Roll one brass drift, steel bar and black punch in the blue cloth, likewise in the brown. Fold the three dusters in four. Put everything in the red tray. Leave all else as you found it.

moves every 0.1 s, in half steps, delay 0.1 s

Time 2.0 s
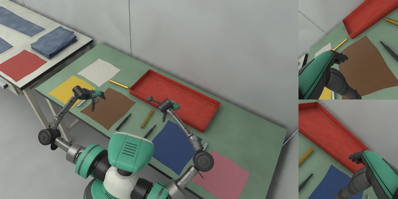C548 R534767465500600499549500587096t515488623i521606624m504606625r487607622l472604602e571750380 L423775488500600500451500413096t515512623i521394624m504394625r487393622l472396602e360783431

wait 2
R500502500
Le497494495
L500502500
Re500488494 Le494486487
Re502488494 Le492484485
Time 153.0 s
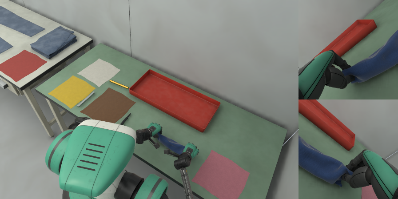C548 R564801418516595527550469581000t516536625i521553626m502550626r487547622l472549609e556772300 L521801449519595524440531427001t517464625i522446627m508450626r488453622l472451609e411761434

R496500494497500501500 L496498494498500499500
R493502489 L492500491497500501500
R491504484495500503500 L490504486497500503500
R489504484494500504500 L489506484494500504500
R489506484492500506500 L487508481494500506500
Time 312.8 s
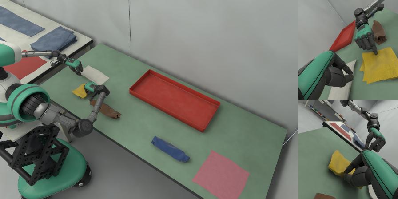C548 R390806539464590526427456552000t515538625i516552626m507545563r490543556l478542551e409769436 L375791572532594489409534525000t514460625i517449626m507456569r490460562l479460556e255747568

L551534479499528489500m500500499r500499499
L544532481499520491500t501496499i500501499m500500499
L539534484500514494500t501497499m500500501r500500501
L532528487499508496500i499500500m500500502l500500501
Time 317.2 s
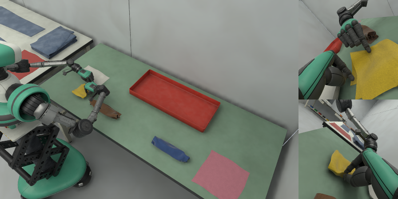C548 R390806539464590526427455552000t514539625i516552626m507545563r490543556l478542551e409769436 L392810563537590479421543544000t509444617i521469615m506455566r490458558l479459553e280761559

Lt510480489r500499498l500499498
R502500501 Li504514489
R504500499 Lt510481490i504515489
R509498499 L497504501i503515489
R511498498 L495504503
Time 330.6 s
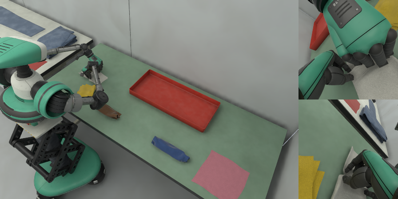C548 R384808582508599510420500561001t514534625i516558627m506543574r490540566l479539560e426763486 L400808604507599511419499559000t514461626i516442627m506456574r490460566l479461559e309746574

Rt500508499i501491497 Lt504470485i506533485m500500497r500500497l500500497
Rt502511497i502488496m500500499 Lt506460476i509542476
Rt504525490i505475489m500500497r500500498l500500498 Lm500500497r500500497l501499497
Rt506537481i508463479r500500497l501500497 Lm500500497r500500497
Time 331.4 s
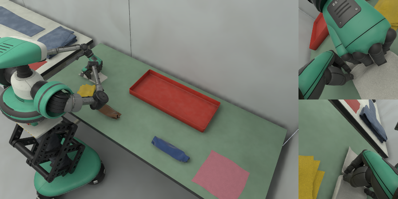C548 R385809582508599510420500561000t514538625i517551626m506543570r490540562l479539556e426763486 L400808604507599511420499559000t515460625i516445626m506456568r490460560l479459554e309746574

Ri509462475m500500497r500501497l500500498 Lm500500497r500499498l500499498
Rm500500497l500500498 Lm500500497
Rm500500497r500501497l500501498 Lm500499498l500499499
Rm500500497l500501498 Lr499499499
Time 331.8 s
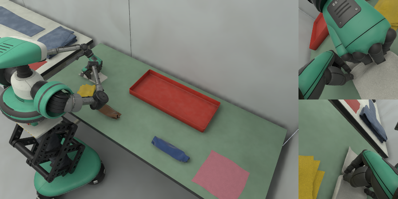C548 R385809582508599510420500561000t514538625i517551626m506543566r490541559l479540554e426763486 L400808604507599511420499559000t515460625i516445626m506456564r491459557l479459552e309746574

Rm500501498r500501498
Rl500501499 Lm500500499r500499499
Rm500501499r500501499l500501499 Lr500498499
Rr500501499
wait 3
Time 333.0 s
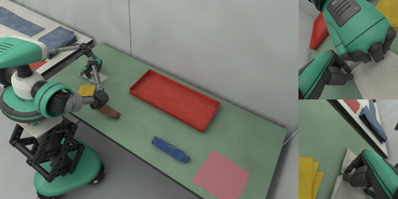C548 R384806583508599509420501561000t514538625i517551626m506545563r490543556l478542551e427763486 L399806604506599511419498559000t515459625i516445626m506455563r490457556l478458551e308746574

R490458503 L492456504e488476511
R490456505501500503500 L492454506501500503500
R489454507 L489456507
R489456507 L487458506
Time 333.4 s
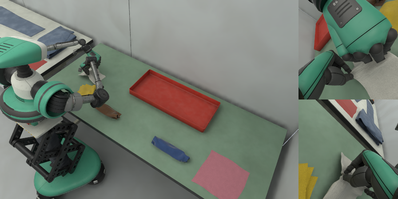C548 R382798584507599510420499561000t514538625i517551626m506545563r490543556l478542551e427760488 L398797605505599512419497559000t515459625i516445626m506455563r490457556l478458551e306741576

R487458508 L487458508
R487458508501500503500 L487458508501500503500
R484458509503500503500 L484458509503500505500
R484460511503500503500 L484458511
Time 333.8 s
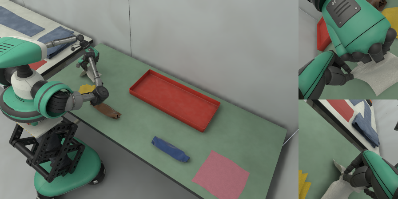C548 R380789585506599511420498561000t514538625i517551626m506545563r490543556l478542551e427757491 L395789607504599513419496559000t515459625i516445626m506455563r490457556l478458551e303738577

R481460513503500503500 L483462513501500504500
R481462513503500505500 L480462514503500505500
R478464514 L478464514
R478464514503502505500 L478464514503500503500
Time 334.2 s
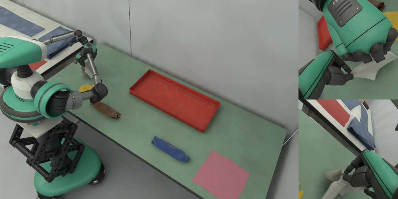C548 R376781588503599513420495560000t514538625i517551626m506545563r490543556l478542551e425755494 L391781610501599514420493559000t515459625i516445626m506455563r490457556l478458551e302734578

R478464516 L478464514503500503500
R478468514503500503500 L478468514503500505500
R481472513503500503500 L480472514503500505500
R484480509503500503500 L485480512
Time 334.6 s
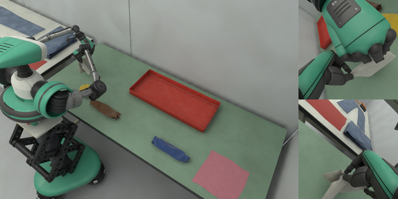C548 R372774591501599514421492561000t514538625i517551626m506545563r490543556l478542551e423752497 L387774613499599516420490559000t515459625i516445626m506455563r490457556l478458551e300731579

R489486507 L489486507501500503500
hold
hold
R500500500
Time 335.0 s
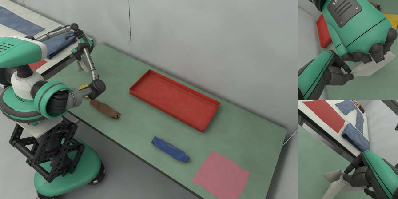C548 R370772593500599515421491561000t514538625i517551626m506545563r490543556l478542551e422751499 L385772614497599517420488559000t515459625i516445626m506455563r490457556l478458551e299730580

hold
L500498500
hold
hold
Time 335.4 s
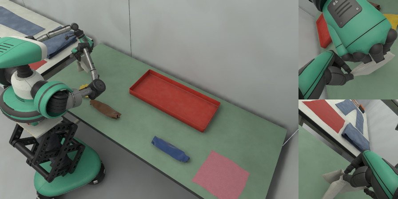C548 R370772593500599515421491561000t514538625i517551626m506545563r490543556l478542551e421751499 L385772614497599517420488559000t515459625i516445626m506455563r490457556l478458551e299730580

hold
hold
hold
L500500500
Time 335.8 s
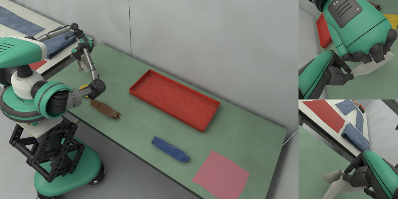C548 R370772593500599515421491561000t514538625i517551626m506545563r490543556l478542551e421751499 L385772614497599517420488559000t515459625i516445626m506455563r490457556l478458551e299730580

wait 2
R500498500503500505500 L500500500502500501500
R499500502506500508500 L497500501503500503500e499490502
R499502502510500514500 L497500503503500505500
R497502501511500516500 L497500503504500506500
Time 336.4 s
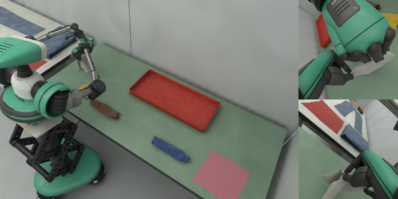C548 R370772593497599517421487560000t514538625i517551626m506545563r490543556l478542551e422752498 L385772614497598518420487558000t515459625i516445626m506455563r490457556l478458551e299729580

R502504501516500522500e509530473 L499504504506500506500
R502508501517500525500 L499506504506500508500
R504512499518500527500 L501508503505500510500
R507512498520500528500 L504510499507500511500
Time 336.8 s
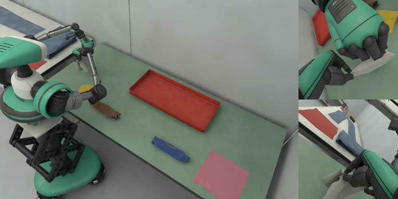C548 R369773594483595527424470558000t514538625i517551625m506545563r490543556l478542551e423758493 L384773615492597521421481558000t515459625i516445626m506455563r490457556l478458551e300728580

R512516496519500525500 L510514497508500509500
R515522492518500523500i509462475 L513520494508500509500
R518524491514500522500 L517522493508500509500
R520526490513500519500 L520524490506500508500
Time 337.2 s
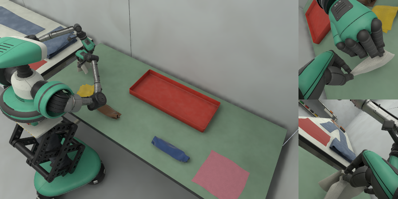C548 R370776594467586539432450553000t514538625i517551625m506545563r490543556l478542551e422767485 L385776615486596525422473557000t515459625i516445626m506455563r490457556l478458551e303727579

R526526486509500511500 L526524486504500506500
R530528481504500506500 L530526481503500505500
R532526479503500503500 L532526479503500503500
R533528477 L533528477503500503500
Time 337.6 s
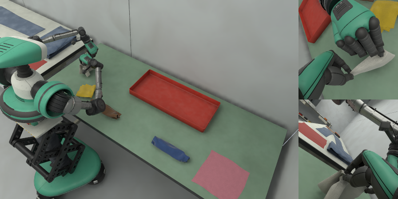C548 R375781591459580544437440550000t514538625i517551625m506545563r490543556l478542551e421772479 L390781613481594528424468556000t515459625i516445626m506455563r490457556l478458551e309729578

R535530478 L533530477503500503500
R533532477 L533530477503500503500
R533532477 L533532477503500503500
R531532477498498499500 L534532475
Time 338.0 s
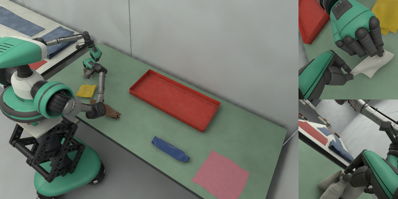C548 R382787587459579545437439549000t514538625i517551625m506545563r490543556l478542551e423775473 L397787608479593530424465555000t515459625i516445626m506455563r490457556l478458551e315731577

R531534477 L534534474501500503500
R533534477497500497500 L534534475503502503500
R533534477 L533534477e537506485
R531534477497500497500 L533534477503500503500
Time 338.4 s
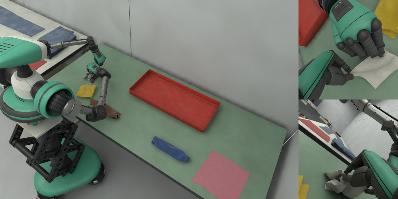C548 R389794582459580544437440549000t514538625i517551625m506545563r490543556l478542551e424776468 L404794603476592531425462555000t515459625i516445626m506455563r490457556l478458551e322734574

R529534476497500497500 L531534477
R529530478497500495500 L529532478501500503500
R527528482 L525528481501500503500
R522522486497500497500 L525524483
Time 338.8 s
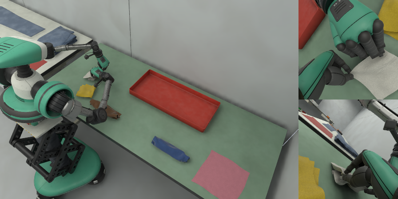C548 R395801577461582542435443551000t514538625i517551625m506545563r490543556l478542551e425777464 L410801599475591533426460554000t515459625i516445626m506455563r490457556l478458551e329735570

R516518489497500497500 L519520487502500501500
R514514490497500497500 L514514490502500501500
R509510492499500497500 L509510492502500501500
R506506496499500497500 L508506494
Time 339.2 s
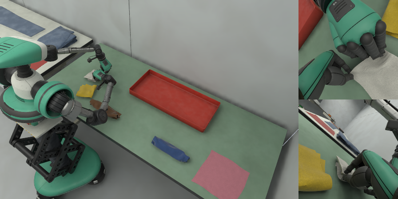C548 R399805575463583541434445552000t514538625i517551625m506545563r490543556l478542551e426777462 L414805596473590534427458554000t515459625i516445626m506455563r490457556l478458551e335737566

L503504497
R501500498
hold
hold
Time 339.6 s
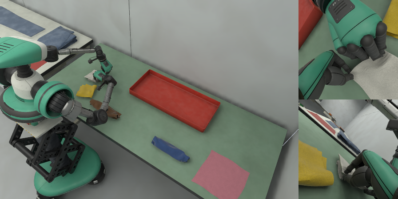C548 R400806574464584540433446552000t514538625i517551625m506545563r490543556l478542551e426777462 L415806596473590534427458554000t515459625i516445626m506455563r490457556l478458551e336737565

R500494500 L500494500
R500488500 L500488500
R500482500501500503500 L500482500
R500480500e510494497 L500480500
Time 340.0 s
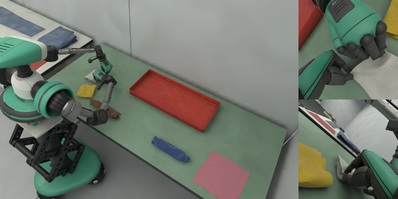C548 R400804574464584540434446552000t514538625i517551625m506545563r490543556l478542551e426777462 L415805596473590534427458554000t515459625i516445626m506455563r490457556l478458551e336737565

R500478500501500503500 L500478500
R500478500502500501500 L500478500
R498478499503500503500 L500478500
R499478497 L497478501
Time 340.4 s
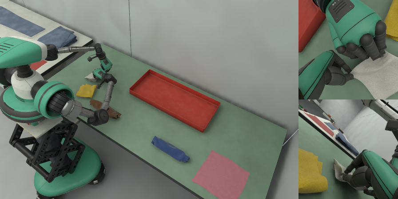C548 R400800574463583542434445551000t514538625i517551625m506545563r490543556l478542551e428776461 L415800595474590534427458554000t515459625i516445626m506455563r490457556l478458551e335735566

R499480497 L498482499499500502500
R500484500 L500486500
hold
L500496500
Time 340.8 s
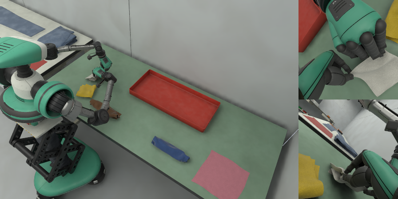C548 R400797574462582542435444551000t514538625i517551625m506545563r490543556l478542551e429776461 L415797596473590534427458554000t515459625i516445626m506455563r490457556l478458551e335734567

hold
hold
hold
hold
R501488498499500497500 L501488498499500497500
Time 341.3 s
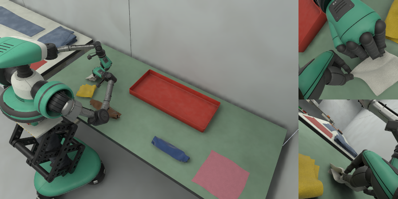C548 R400797574462582542435444551000t514538625i517551625m506545563r490543556l478542551e429775461 L415797596473590534427458554000t515459625i516445626m506455563r490457556l478458551e335734567

R501478498496500494500 L501476498497500495500
R501462496492500487500 L501462498496500492500
R499454496489500484500 L501454496493500489500e480482516
R501448496487500481500 L501450496491500489500
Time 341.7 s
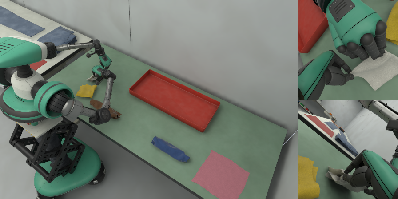C548 R400792573467586539432450553000t514538625i517551625m506545563r490543556l478542551e431773462 L415792595477592532425462555000t515459625i516445626m506455563r490457556l478458551e333733568

R501452496486500480500 L501452496491500489500
R501456496486500480500 L504456495491500489500
R501462496486500480500 L503460497491500489500
R501464496486500480500 L503464497490500486500
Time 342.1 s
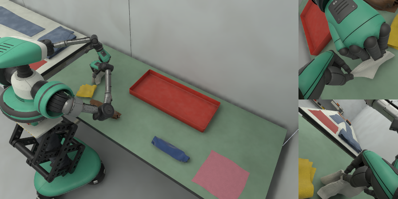C548 R401783572479593530426465557000t514538625i517551625m506545563r490543556l478542551e437767465 L416783594484595526423472557000t515459625i516445626m506455563r490457556l478458551e329730571

R501464496486500480500 L501466496490500486500
R501466496487500481500 L501470496490500486500
R501470498487500483500 L502472494490500486500
R501474496487500483500 L503474497490500486500
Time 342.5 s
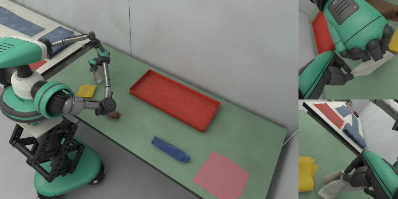C548 R402776571492597521422481560000t514538625i517551626m506545563r490543556l478542551e440760470 L417776593494598519421484558000t515459625i516445626m506455563r490457556l478458551e325730573

R501476498487500481500 L503478497491500489500
R501482498489500484500 L503484499493500489500
R499488497491500489500i509461475 L501490498494500492500
R501494498 L501494498
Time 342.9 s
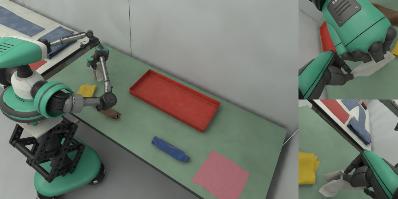C548 R403772571504599512421495561000t514538625i517551626m506545563r490543556l478542551e441754476 L418772592502599514420494559000t515459625i516445626m506455563r490457556l478458551e322731574

hold
hold
hold
hold
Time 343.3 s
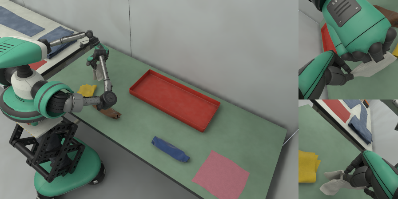C548 R403772571505599511421497561000t514538625i517551626m506545563r490543556l478542551e441753477 L418772592503599513420495559000t515459625i516445626m506455563r490457556l478458551e322731574

hold
hold
hold
hold
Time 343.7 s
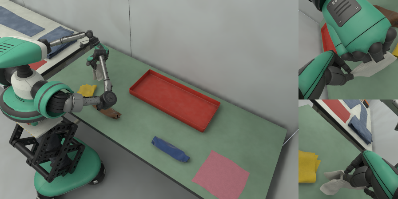C548 R403772571505599511421497561000t514538625i517551626m506545563r490543556l478542551e441753477 L418772592503599513420495559000t515459625i516445626m506455563r490457556l478458551e322731574

hold
hold
hold
hold
hold
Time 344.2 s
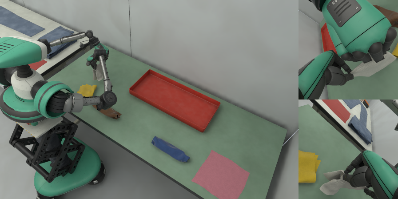C548 R403772571505599511421497561000t514538625i517551626m506545563r490543556l478542551e441753477 L418772592503599513420495559000t515459625i516445626m506455563r490457556l478458551e322731574

R500500500499500497500 L499500502499500497500
R499500502497500497500 L499500504497500497500
R498502506496500494500 L500502506496500494500
R499504508496500492500 L499504508496500492500
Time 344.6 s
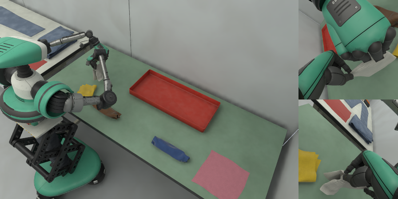C548 R403772571506599510421499561000t514538625i517551626m506545563r490543556l478542551e441753478 L418772592504599512420497559000t515459625i516445626m506455563r490457556l478458551e321731574

R499508510494500492500 L499508510495500490500
R497510509493500489500 L496510511493500489500
R492514512491500489500 L494514513491500489500
R489516513492500487500 L491514514491500489500
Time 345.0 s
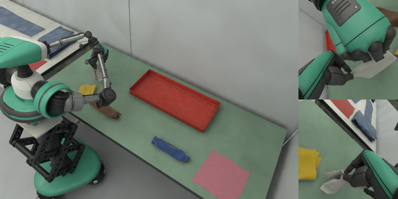C548 R403774573513599506421507560000t514538625i517551626m506545563r490543556l478542551e440751481 L418774594511599508420504559000t515459625i516445626m506455563r490457556l478458551e320734574

R484520516491500489500 L484520516491500489500
R477524518493500489500 L477524520491500489500e473518504
R470528521493500489500 L470528521491500489500
R467528523493500489500 L470528521493500489500
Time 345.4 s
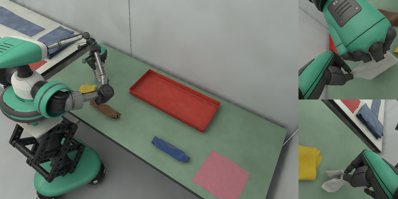C548 R400779576521598500422517560000t514538625i517552626m506545563r490543556l478542551e436749487 L415778598519598501420514559000t515459625i516445626m506455563r490457556l478458551e316738575

R468528521494500492500 L468530521495500490500
R468528519496500492500 L468528521494500492500
R468530519496500492500 L468530521496500494500
R466530520496500492500 L468530519496500494500
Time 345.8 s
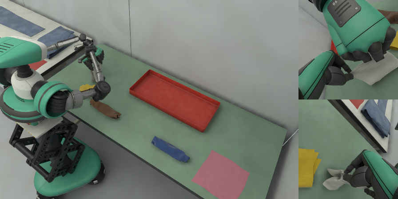C548 R393784580527596496423524559000t514538625i517552626m506545563r490543556l478542551e431749493 L408784602525597497422522558000t515459625i516445626m506455563r490457556l478458551e310742575

R466530520496500494500 L468530521496500494500
R464530519496500494500 L466530520494500492500
R464532519496500494500 L466532520496498492500
R464534519497500495500 L464534519496498494500
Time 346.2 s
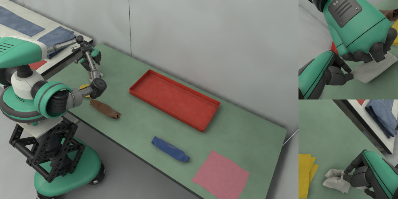C548 R387791584532595492424530558000t514538625i517552626m506545563r490543556l478542551e424749499 L402791606530595494423528557000t515459625i516445626m506455563r490457556l478458551e307746574

R464534519497500495500e464494524 L466534520496500494500
R465534518496500494500e466486525 L466534520496500494500
R465532518496500494500e466480526 L466534518497500495500
R465532518497500495500e464478526 L466532518497500495500
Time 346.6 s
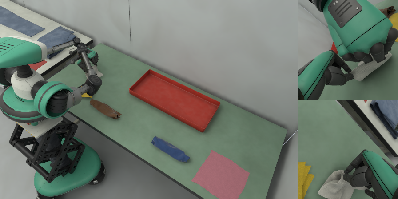C548 R380798588535593489425535557000t514539625i517552626m506545563r490543556l478542551e416747504 L395798610534594492424533556000t515459625i516445626m506455563r490457556l478458551e304750573

R465530518499500496500e464478524 L468528519497500495500
R470524515499500496500e463480521 L471524516497500497500
R475522511499500497500e468486519 L475522513497500497500
R480514510499500497500e472488514 L482516511
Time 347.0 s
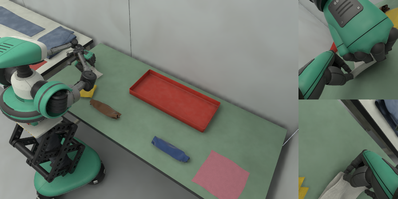C548 R373804591539591488427538556000t514539625i517552626m506545563r490543556l478542551e408743509 L388804613536593489425536555000t515459625i516445626m506455563r490457556l478458551e303751572

R485512508e477492511 L487512508
R490506505e485494508 L492506506498500499500
R495504503500500500500e490494503 L495502503
Re495496503
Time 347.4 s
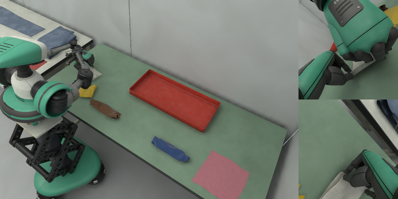C548 R371806593540591487427539556000t514539625i517552626m506545563r490543556l478542551e404741511 L386806614538592488425538555000t515459625i516445626m506455563r490457556l478458551e304752572

hold
hold
R497498501i509461476 L497498503t506460477i509539476
R492498504t505528486i506472485m500500503r500499502l500499501 L494498504t504472485i506528485m500500502r500501502l501501501
R490498505t502505496i501496496m500499506r500498506l501499503 L492498506t501496496i501506496m500501504r500501504l501502505
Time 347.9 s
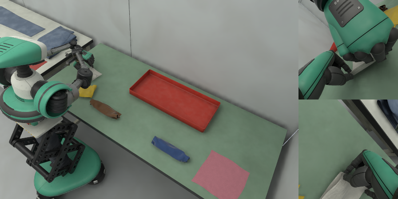C548 R371806593540591487427540556000t514539625i517552626m506545563r490543556l478542551e403740512 L386806615538592488425538555000t515459625i516445626m506455563r490457556l478458551e304752572

R490498505t501489500i498517501m500498508r500497506l501498507 L492498506t500513499i499489499m500501509r500502508l500501505
R492496506t502486500i499518499m500499508r500499507l501499504 L492496506t501516500i499485500m500501505r500501504l500501503
R494496504t501485501i498517500m500500505 L492498504t500516501i499485501r500500502l500500502
R495498503t500494501i499505500r500501503l500500502 L495498503t500507500i499494500m500500502r500500502l500500502
